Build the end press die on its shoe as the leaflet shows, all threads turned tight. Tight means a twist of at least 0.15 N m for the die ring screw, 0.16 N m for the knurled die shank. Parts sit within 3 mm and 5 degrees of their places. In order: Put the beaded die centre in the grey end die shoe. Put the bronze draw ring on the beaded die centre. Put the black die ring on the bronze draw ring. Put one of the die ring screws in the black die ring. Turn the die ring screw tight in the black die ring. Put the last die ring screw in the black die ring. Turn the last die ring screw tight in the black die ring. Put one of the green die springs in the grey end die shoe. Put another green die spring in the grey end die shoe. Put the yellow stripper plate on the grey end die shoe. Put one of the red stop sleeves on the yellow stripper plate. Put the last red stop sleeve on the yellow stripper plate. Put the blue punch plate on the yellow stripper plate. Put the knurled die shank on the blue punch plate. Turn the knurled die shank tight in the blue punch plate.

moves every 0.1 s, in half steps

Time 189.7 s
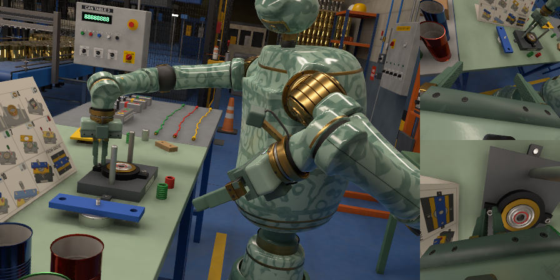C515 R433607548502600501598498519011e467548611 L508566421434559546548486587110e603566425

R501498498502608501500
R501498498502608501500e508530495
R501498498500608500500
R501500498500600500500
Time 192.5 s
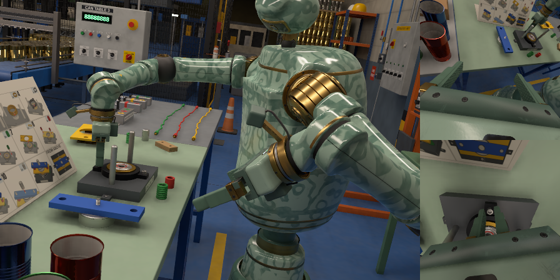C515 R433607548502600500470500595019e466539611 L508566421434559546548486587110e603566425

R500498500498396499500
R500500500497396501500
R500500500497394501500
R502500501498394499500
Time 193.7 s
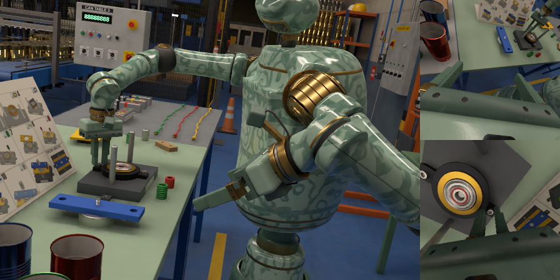C515 R433607548502600501422502437019e465532609 L508566421434559546548486587110e603566425

hold
R502498501500500500490
hold
hold
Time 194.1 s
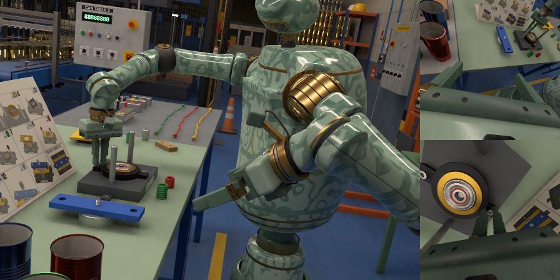C515 R433607548502600501422502437012e465532609 L508566421434559546548486587110e603566425

hold
R502498501500524500496e500510504
R502498501500566500500
R502498501500594500500
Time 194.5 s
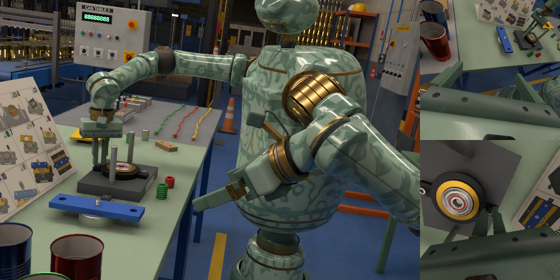C515 R433607548502600500407502464012e465534610 L508566421434559546548486587110e603566425

R502498501502604501500
R502498501503606499500
R502498501503606499500
R502498501502604501500
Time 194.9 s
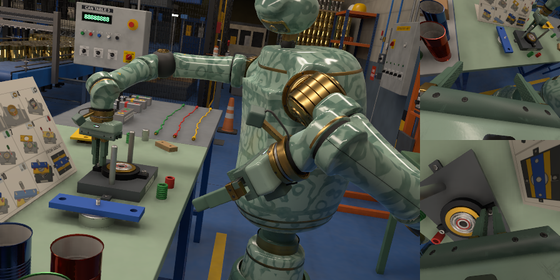C515 R433607548502600501409501541012e465536610 L508566421434559546548486587110e603566425

R502498501502604501500
R502498501502606501500
R502498501502606501500
R502498501500606500500
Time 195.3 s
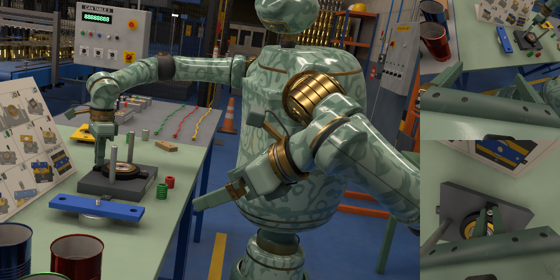C515 R433607548501600500464500593012e466539611 L508566421434559546548486587110e603566425

R502500501500606500500
R502500501503604499500
R502500501503604499500
R503500499502606501500e503524502
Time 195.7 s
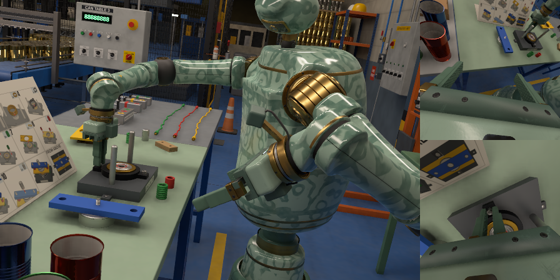C515 R433607548501600501541499591012e466542611 L508566421434559546548486587110e603566425

R503500499502606501500
R503500499501604498500
R503500499501604498500
R503500499500606500500
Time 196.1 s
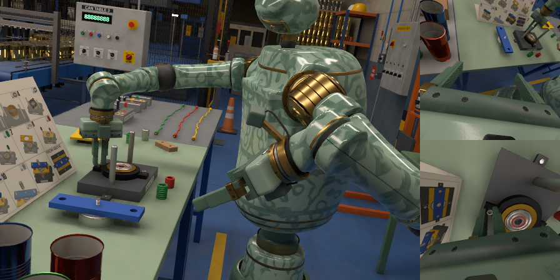C515 R433607548502600501593498536012e467547611 L508566421434559546548486587110e603566425

R503500499502606501500
R501500498502606501500
R501500498500606500500
R501500498500604500500
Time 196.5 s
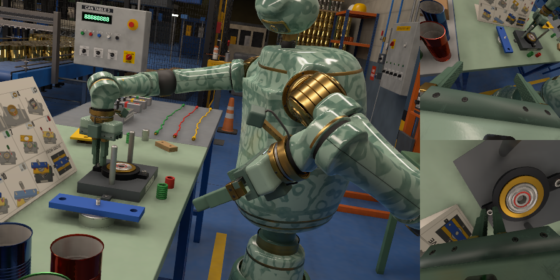C515 R433607548502600500591499459012e468551611 L508566421434559546548486587110e603566425

R501500498500604500500
R501500498500582500500
R501500498500540500500
hold
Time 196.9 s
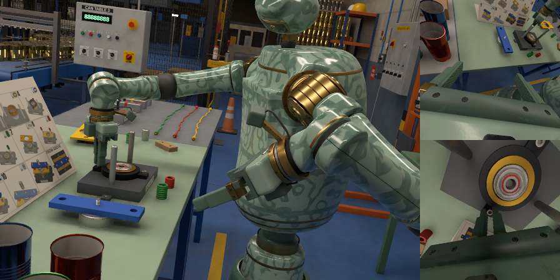C515 R433607548502600500563499422012e468555610 L508566421434559546548486587110e603566425

hold
R500500500500500500510
R500500500500500500507
hold
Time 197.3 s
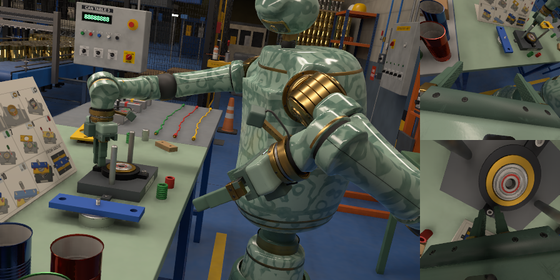C515 R433607548502600500563499422019e468555610 L508566421434559546548486587110e603566425

hold
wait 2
R500500500500456500500
R500500500498412499500
R502500501498396499500
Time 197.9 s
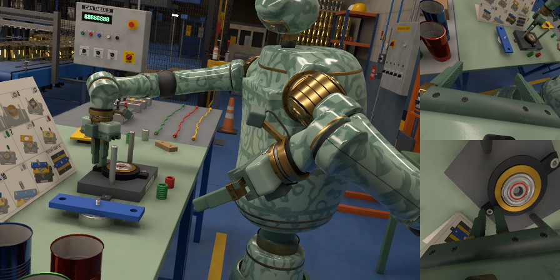C515 R433607547502600500589498454019e468553610 L508566421434559546548486587110e603566425

R502500501497396501500
R502500501497394501500
R502500501500394500500
R499500502500396500500
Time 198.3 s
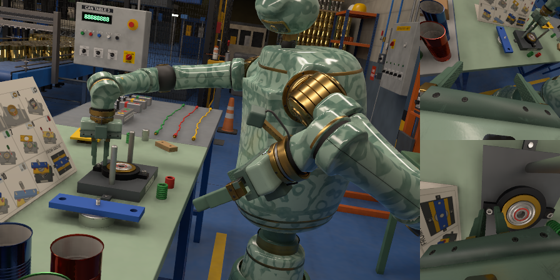C515 R433607547502600501595498530019e467548611 L508566421434559546548486587110e603566425

R499500502498394499500
R499500502498394499500e499488502
R499500502497396501500
R500500500497394501500
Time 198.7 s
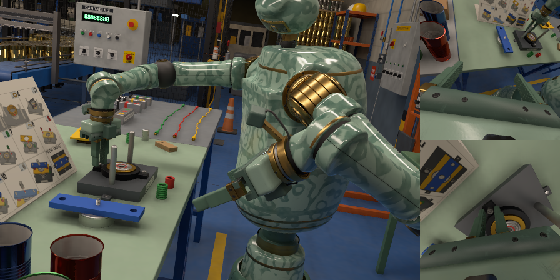C515 R433607547502600500555499584019e466544611 L508566421434559546548486587110e603566425

R501500503498394499500
R499500502498394499500
R500498500497396501500
R501498498497396501500
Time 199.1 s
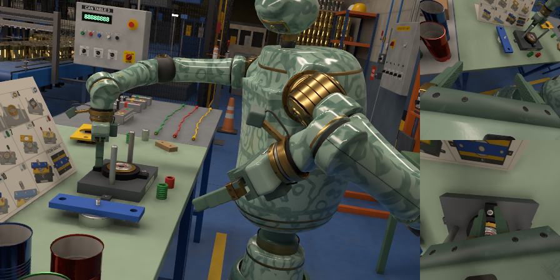C515 R433607548501600500470500596019e466540611 L508566421434559546548486587110e603566425

R503498499498394499500
R504500500500394500500
R502500501497394501500
R500500500498394499500
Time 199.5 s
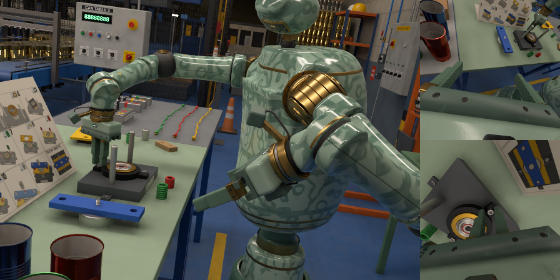C515 R433607547502600500416501555019e465537610 L508566421434559546548486587110e603566425

R501500503498394499500
R502500501498396499500
R502500501498396499500
R500500500499394502500
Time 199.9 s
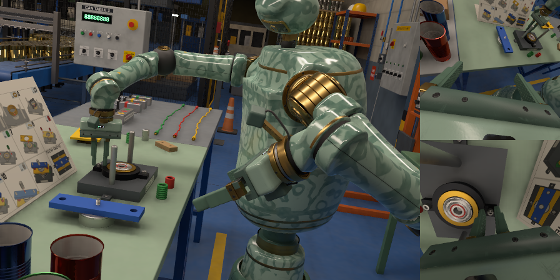C515 R433607547502600500405502470019e465534609 L508566421434559546548486587110e603566425

R499500502497402501500
R499500502498438499500
hold
hold
